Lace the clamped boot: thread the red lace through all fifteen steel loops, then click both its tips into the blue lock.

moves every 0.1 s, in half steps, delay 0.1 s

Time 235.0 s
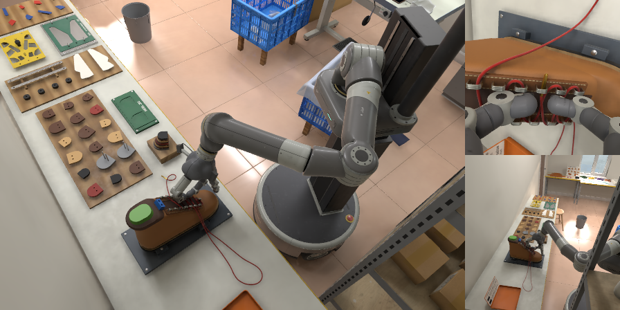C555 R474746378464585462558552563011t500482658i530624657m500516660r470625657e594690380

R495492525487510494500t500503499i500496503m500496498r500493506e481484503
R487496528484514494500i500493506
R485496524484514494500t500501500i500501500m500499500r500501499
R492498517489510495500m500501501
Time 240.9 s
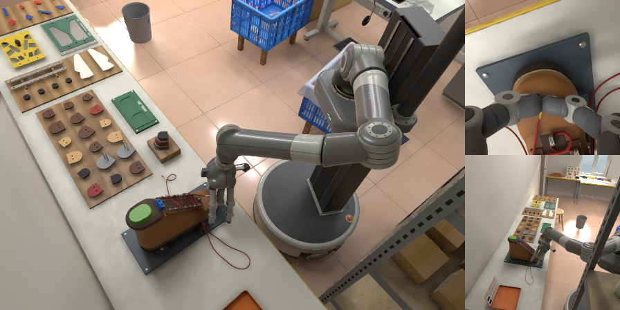C555 R495763389481597486530492405000t500488658i530600673m500508660r470599674e600666379

hold
Rt500502499m500496498
Rt500501500m500499500
Rt500499500m500501500
Rt500498500m500502500
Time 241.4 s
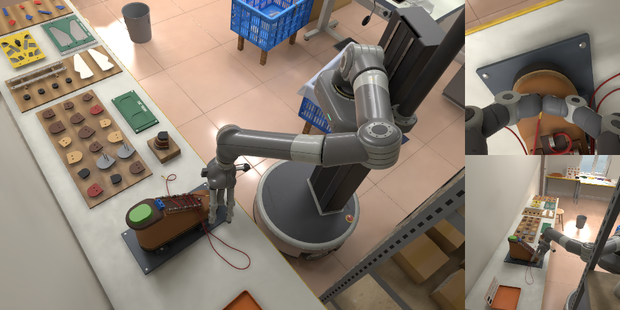C555 R495763390481597486530492405000t500488658i530600673m500508660r470599674e600666379

Rt500496500i500503498m500505500r500503498
Ri500513493r500514492
Ri500518489r500516490
Ri500517488r500515490
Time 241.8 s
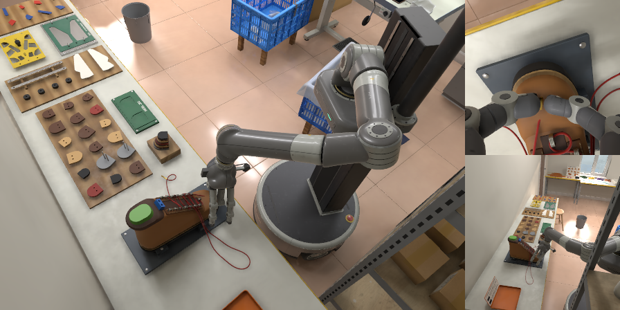C555 R495763390481597486530492405003t500485658i530605671m500512660r470604672e600666379

Ri500511491r500512491
Ri500507494r500509493
R498500501r500507495
R492498498i500503498
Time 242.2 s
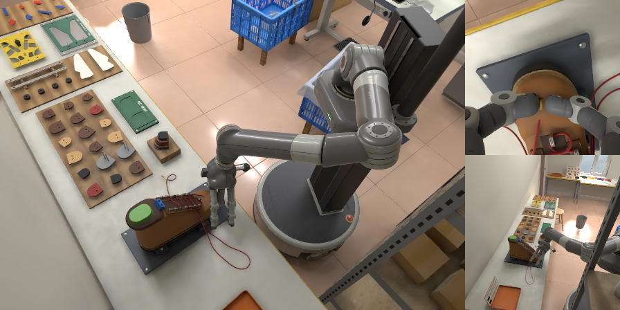C555 R495763390481597486530492405005t500485658i530622659m500513660r470621660e600666379

R483496497
R480494494
R480494494
R482494495e487506502
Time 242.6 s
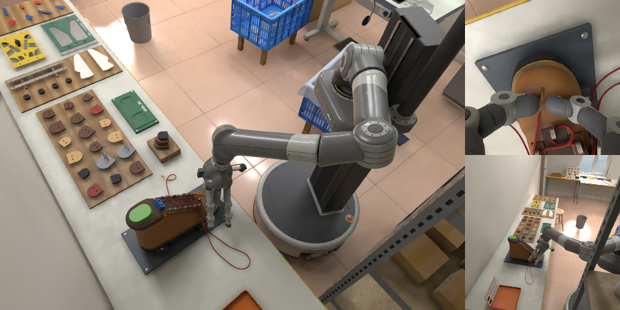C555 R492762389481597486530492405005t500484658i530625657m500513660r470625657e598666379

R483496497
R488500496
R494504499
hold
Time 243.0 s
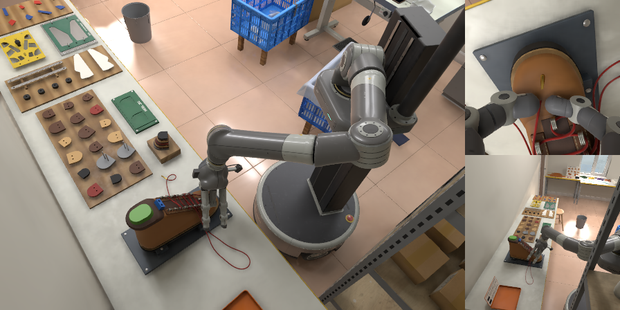C555 R489761388482597486530492405005t500484658i530625657m500513660r470625657e595667380

hold
Rt500504500m500496500
Rt500505500m500495500
hold
Rt500504500m500496500
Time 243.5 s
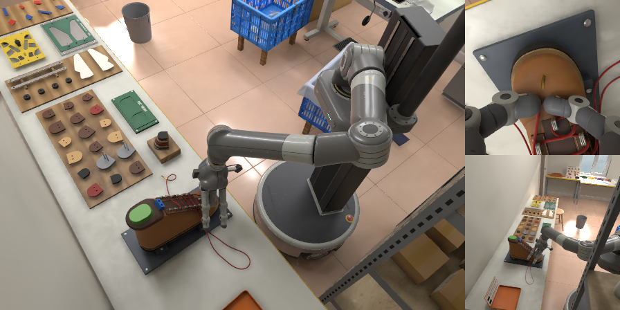C555 R489761388481597486530492405002t500486658i530625657m500511660r470625657e595667380

Rt500500499i500499501m500498499r500499501
Rt500501499i500495504m500496498r500496504
Rt500502499i500493506r500493506
Ri500493506m500496498r500493506
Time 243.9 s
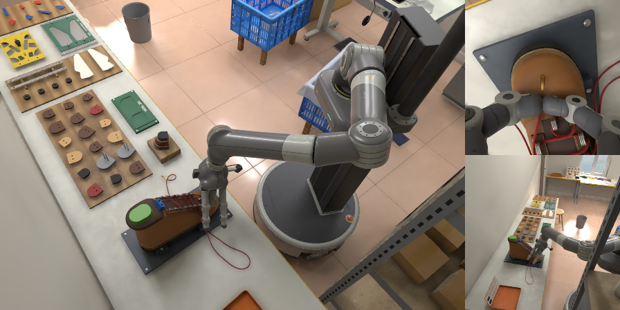C555 R489761388481597486530492405000t500489658i530624657m500509660r470624657e595667380

Ri500492506r500494505
Ri500494504r500495504
R498498501
R499480510498502501500i500495503
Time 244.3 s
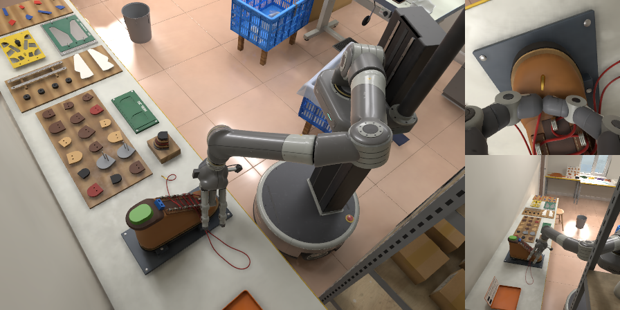C555 R489761388481597486530492405000t500489658i530613666m500508660r470616665e595667380

R495460525497506502500i500494504
R483448550492514503500i500494504e485466510
R465442571489520505500e469464515
R453436593486526507500e455456523
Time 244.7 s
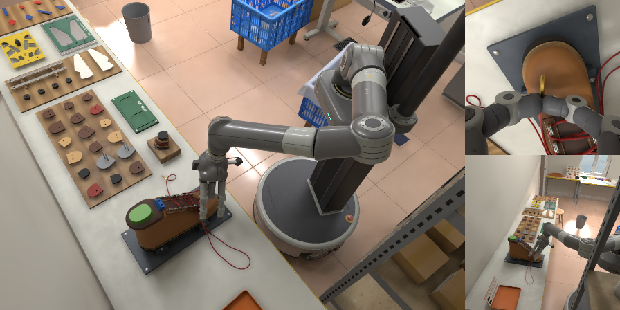C555 R487754393479596484525489404000t500489658i530608670m500509660r470614666e594662381

R448428603481532508500e448446530
R447424609481532508500i500499500e440446537
R445422613482532509500e439448542
R445422613482534509500e440450547
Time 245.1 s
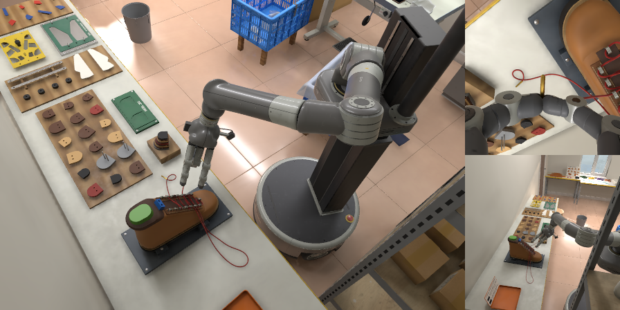C555 R477741412471593478507479402000t500489658i530606671m500509660r470614666e582651387

R446424610482534509500e442452550
R447428602482532509500e448456551
R454438579482532509500e460462545
R473474506478530507500e498480511
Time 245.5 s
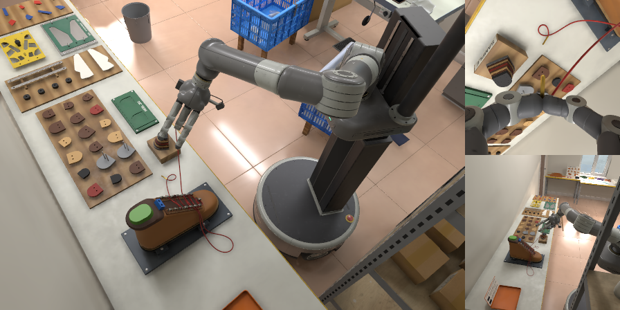C555 R463722439457586474482463409000t500489658i530605671m500509660r470614666e569640398

R489510428476530507500e537502476
R500534380476528507500e561516455
R506544364476526507500e570526449
R507546366476526507500e572528453
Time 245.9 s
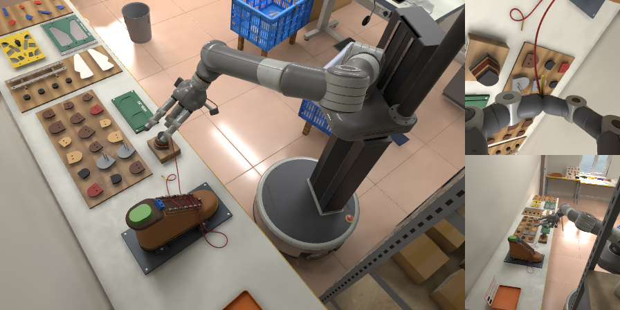C555 R459720433448580470466449421000t500489658i530605671m500508660r470614666e574638396

R507546366474526508500e570532457
R510544366476524507500e567534460
R512542377480522506500e563536465
R522534399486514504500e558532471
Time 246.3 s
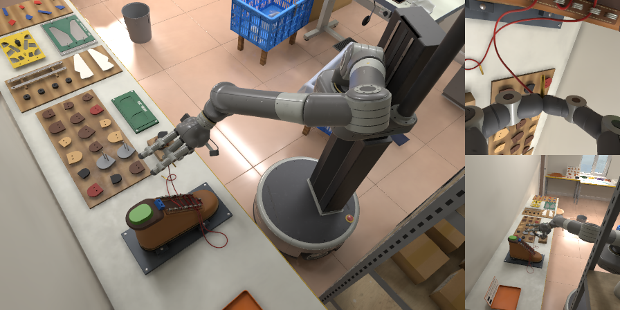C555 R460731400437570467454432443000t500489658i530605671m500508660r470614666e588645387

R532526421492506503500e553522479
R533520437497502502500e545518485
R530520451e536516489
R522520464e528514491
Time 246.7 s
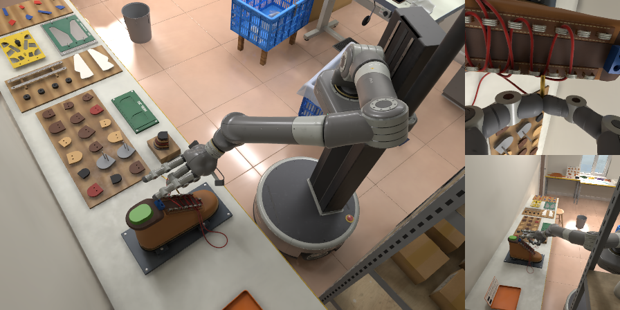C555 R466737381433567467451427452000t500489658i530605671m500508660r470614666e600650383

R515518476
R508512487
hold
hold
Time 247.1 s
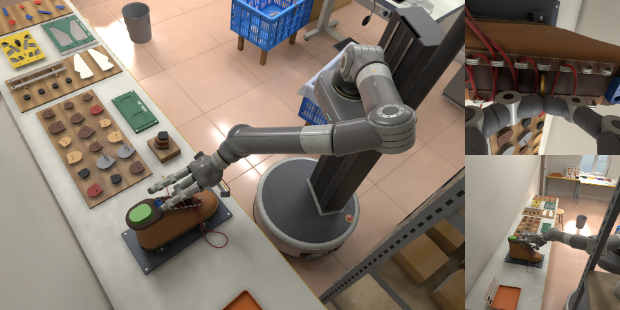C555 R470740376433567467451427452000t500489658i530605671m500508660r470614666e604653381

hold
hold
R501502494498502501500
R502504489
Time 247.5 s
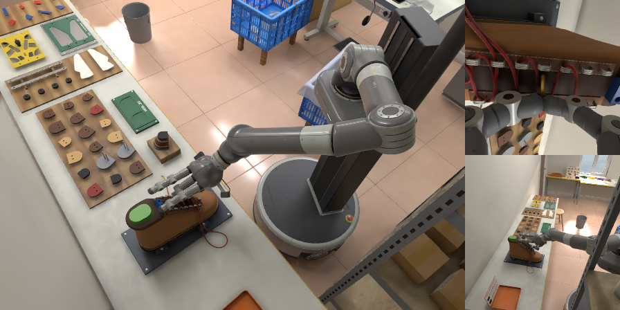C555 R470740376433567467451427452000t500489658i530605671m500508660r470614666e604653381

R506504484497502499500
R508502487499504498500
R509500489501504502500
R511500488503504505500
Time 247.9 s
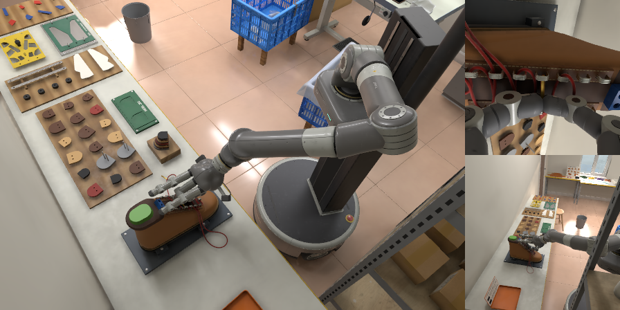C555 R470741373432566467450426454000t500489658i530605671m500508660r470614666e605652381

R510502486503498508500
R507502488501492509500e519534490
R504502495494484506500e502532492
R501500497489478505500
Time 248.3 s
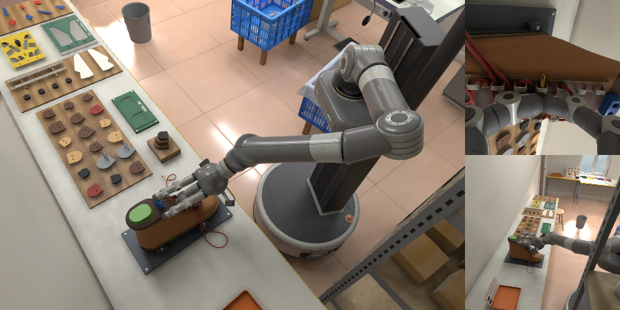C555 R473741370430563468455425452000t500489658i530605671m500508660r470614666e610657379

R499500498492484503500
hold
Rt500501499
Ri500502499m500497498r500500499
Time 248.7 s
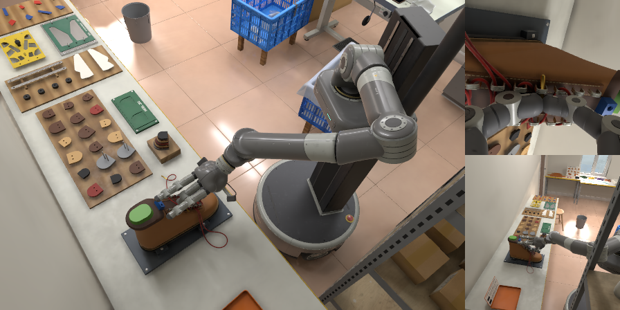C555 R473741370432560457461422451000t500489658i530605671m500508660r470614666e608660379

R500500500i500503499r500501499
Rt500500499i500507496m500499499r500504497
Rt500497500i500512492m500503500r500508494
Rt500495500i500515489m500506500r500509493
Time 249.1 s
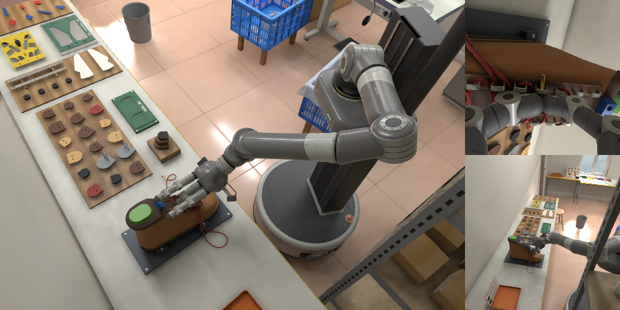C555 R473741370432560457461422451000t500489658i530609669m500508660r470616665e608659379

Ri500512490
Rt500495500r500504496
Rt500496501m500503501
Rr500504496
